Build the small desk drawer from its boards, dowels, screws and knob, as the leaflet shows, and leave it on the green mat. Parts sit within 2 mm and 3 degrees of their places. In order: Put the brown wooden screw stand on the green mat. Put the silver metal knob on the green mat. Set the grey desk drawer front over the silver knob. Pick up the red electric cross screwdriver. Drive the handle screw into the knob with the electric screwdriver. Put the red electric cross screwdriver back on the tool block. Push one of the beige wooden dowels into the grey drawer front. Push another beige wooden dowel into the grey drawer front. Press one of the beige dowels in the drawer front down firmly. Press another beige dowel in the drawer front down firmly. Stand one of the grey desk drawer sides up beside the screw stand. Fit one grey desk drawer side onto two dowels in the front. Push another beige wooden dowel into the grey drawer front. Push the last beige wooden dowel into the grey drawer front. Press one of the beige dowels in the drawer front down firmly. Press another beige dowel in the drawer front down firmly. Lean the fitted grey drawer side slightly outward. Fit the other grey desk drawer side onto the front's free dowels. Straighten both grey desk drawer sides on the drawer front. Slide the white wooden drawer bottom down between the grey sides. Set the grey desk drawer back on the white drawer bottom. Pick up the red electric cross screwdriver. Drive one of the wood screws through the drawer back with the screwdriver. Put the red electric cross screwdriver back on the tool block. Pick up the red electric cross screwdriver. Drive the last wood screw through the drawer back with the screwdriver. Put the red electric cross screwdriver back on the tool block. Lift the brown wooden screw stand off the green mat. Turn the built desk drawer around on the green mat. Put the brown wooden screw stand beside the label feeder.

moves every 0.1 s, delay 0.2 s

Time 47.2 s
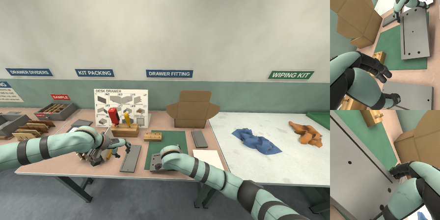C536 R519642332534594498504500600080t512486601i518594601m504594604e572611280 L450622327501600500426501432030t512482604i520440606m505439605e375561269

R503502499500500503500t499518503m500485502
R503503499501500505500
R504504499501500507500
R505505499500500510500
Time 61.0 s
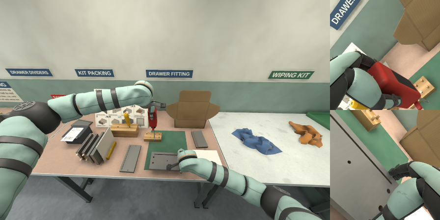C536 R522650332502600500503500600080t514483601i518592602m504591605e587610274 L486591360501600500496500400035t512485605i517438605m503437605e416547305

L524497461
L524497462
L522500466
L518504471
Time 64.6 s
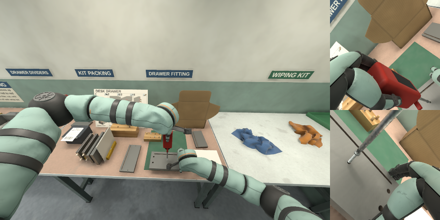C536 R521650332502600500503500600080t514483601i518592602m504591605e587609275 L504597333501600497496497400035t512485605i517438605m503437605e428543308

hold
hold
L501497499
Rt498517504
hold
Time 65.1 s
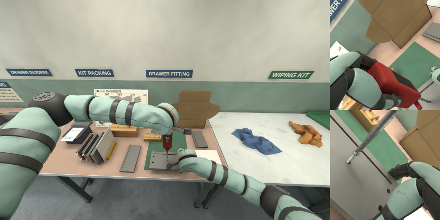C536 R522650332502600500503500600080t514483601i518592602m504591605e587609275 L503597333501600497496497400035t512485605i517438605m503437605e427543308

L500497498
hold
hold
hold
L500497498
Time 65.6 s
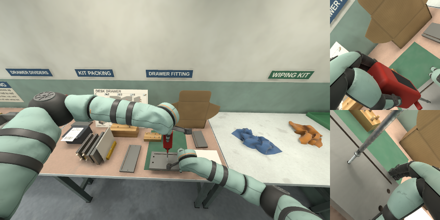C536 R521650332502600500503500600080t514483600i518592602m504591605e587609275 L504597333501600497496497400035t512485605i517438605m503437605e428543308

hold
hold
hold
Rt497517504 L499497499
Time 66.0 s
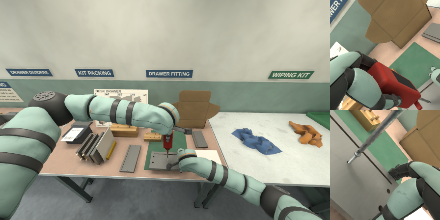C536 R521650332502600500503500600080t514483600i518592602m504591605e587609275 L504597332501600497496497400035t512485605i517438605m503437605e428543308

L499497500
L499498500
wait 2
L500497499
hold
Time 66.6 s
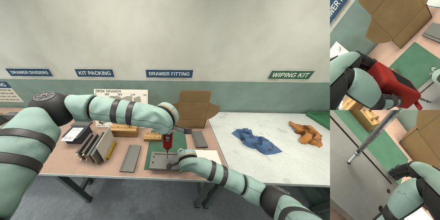C536 R522650332502600500503500600080t513483600i518592602m503591605e587609275 L504597333501600497496497400035t512485605i517438605m503437605e428543308

hold
L500498499
L500499499
L500501499
L500501499
L500502499
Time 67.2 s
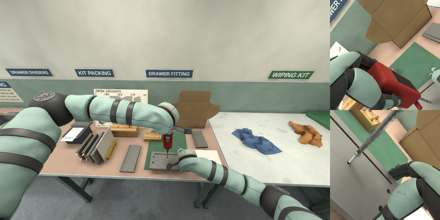C536 R521650332502600500503500600080t513483600i518592602m503591605e587609275 L504597333501600497496497400035t512485605i517438605m503437605e428543308

L500503499
L499504498
L499503498
L500502499
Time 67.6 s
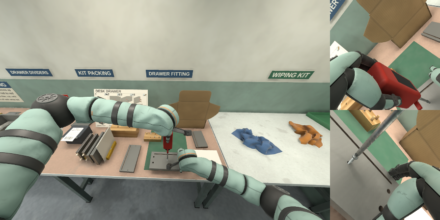C536 R521650332502600500503500600080t513483600i518592602m503591605e587609275 L504599333501600497496497400035t512485605i517438605m503437605e428544308

L500502500
R499499500
L499499499
R499498499
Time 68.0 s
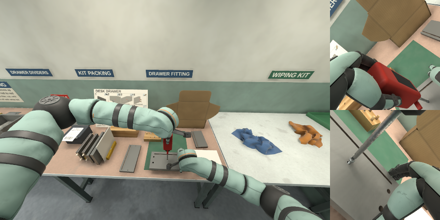C536 R521650332502600500503500600080t513483600i518592602m503591605e587609275 L504601333501600497496497400035t512485605i517438605m503437605e428546308

R499498498 L499498498
R499499498 L499498497
R500499498 L500498498
L501498498
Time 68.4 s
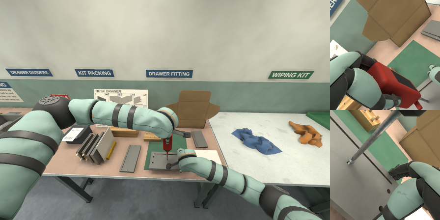C536 R521650333502600500503500600080t513483600i518592602m503591605e587610275 L504601333501600497496497400035t512485605i517438605m503437605e428546308

R501498498 Lt507455478i500533487
R501498499 L501498499
L500498500
R500499500
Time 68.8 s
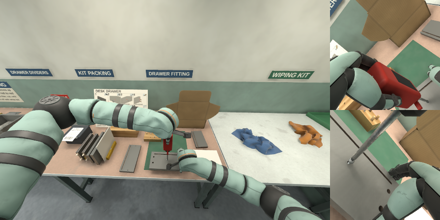C536 R522650332502600500503500600080t513483600i518592602m503591605e587610275 L504601333501600497496497400035t513485605i517438605m503437605e428546308

hold
hold
R499498499 L499499499
hold
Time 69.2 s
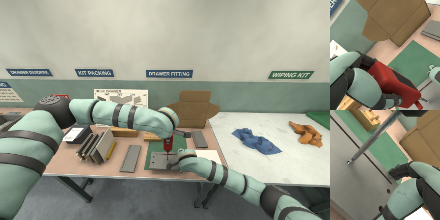C536 R522650333502600500503500600080t513483600i518592602m503591605e587610275 L504601333501600497496497400035t513485605i518438606m504437605e428546308

L500500498
hold
R500499499 L499501499
hold
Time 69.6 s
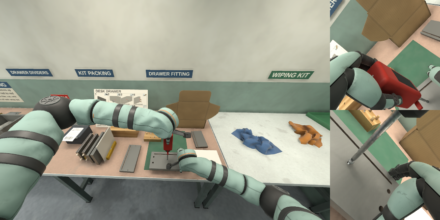C536 R521650333502600500503500600080t513483600i518592602m503591605e587610275 L504602333501600497496497400035t514485605i518438606m504437605e428546308

hold
hold
hold
hold
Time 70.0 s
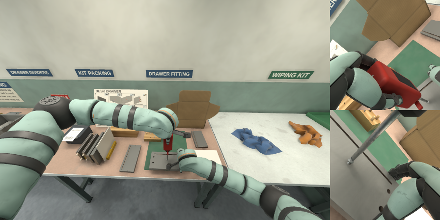C536 R521650333502600500503500600080t513483600i518592602m503591605e587610275 L504602333501600497496497400035t514485605i518437606m504437605e428546308

hold
hold
R499498500
hold
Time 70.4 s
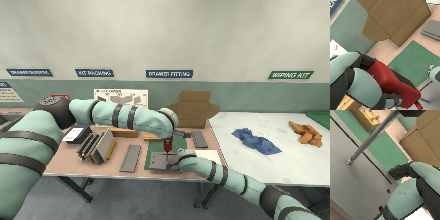C536 R521650333502600500503500600080t513483600i518592602m503591605e587610275 L504602333501600497496497400035t514485605i518437606m504437605e428546308

R499499499
Lt504455478
hold
hold
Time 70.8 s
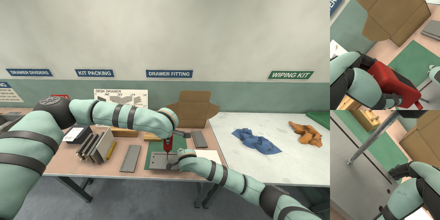C536 R521650333502600500503500600080t512483600i518592602m503591605e587610275 L504602333501600497496497400035t514485605i518437606m504437605e428546308

L500502499
hold
L500503498
hold
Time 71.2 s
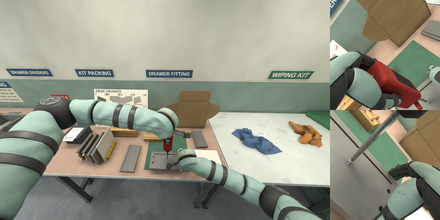C536 R521650333502600500503500600080t512483600i518592602m503591605e587610275 L504602333501600497496497400035t513485605i518438606m504437605e428546309

L499503499499500500500
hold
L499504499
hold
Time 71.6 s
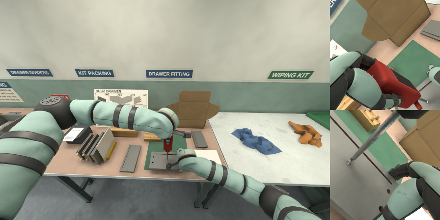C536 R521650333502600500503500600080t512483600i518592602m503591605e586610275 L504602333501600497496497400035t513485605i518438606m504437605e428547309

hold
hold
Rt500517504
hold
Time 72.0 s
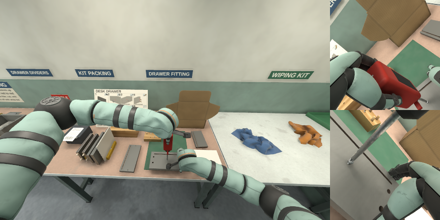C536 R521650333502600500503500600080t512483600i518592602m503591605e586610275 L504602334501600497496497400035t513485604i518438606m504437605e428547309

hold
hold
hold
hold
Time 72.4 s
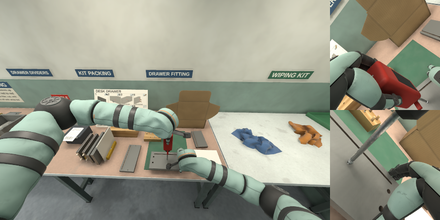C536 R521650333502600500503500600080t513483600i518592602m503591605e587610275 L504602333501600497496497400035t513485604i518438606m504437605e428547309

hold
hold
hold
hold
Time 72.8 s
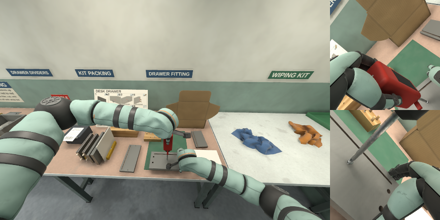C536 R521650333502600500503500600080t513483600i518592602m503591605e587610275 L504602333501600497496497400035t513485604i518438606m504437605e428547309

L499504498
hold
L499503499
hold
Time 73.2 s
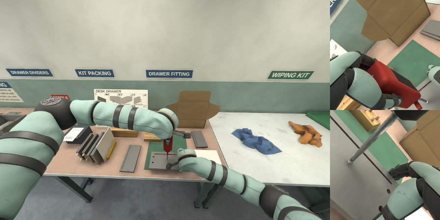C536 R521650333502600500503500600080t513483600i518592602m503591605e587610275 L504602333501600497496497400035t513485604i518438606m504437605e428547309

hold
hold
hold
hold
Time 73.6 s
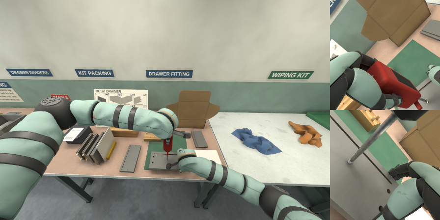C536 R521650333502600500503500600080t513483600i518592602m503591605e587610275 L504603333501600497496497400035t513485604i518438606m504437605e428547309

hold
hold
hold
hold
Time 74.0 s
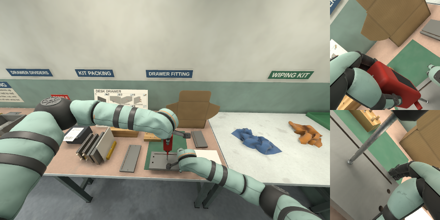C536 R521650333502600500503500600080t513483600i518592602m503591605e587610275 L504603333501600497496497400035t513485605i518438606m504437605e428547309

hold
hold
hold
hold
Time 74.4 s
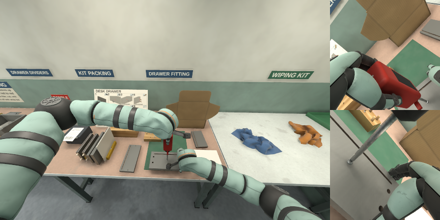C536 R521650333502600500503500600080t513483600i518592602m503591605e587610275 L504603333501600497496497400035t513485605i518438606m504437605e428547309

hold
hold
Rt498517504
hold
